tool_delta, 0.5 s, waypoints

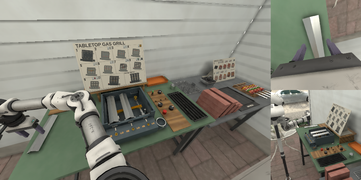R -591 526 259, 0 100 1, -97 0 -24, 70. Base. Head -19 38. Camera 1442, 0 62 79, 100 0 0

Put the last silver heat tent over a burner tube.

R494497552499500503500 B500500500
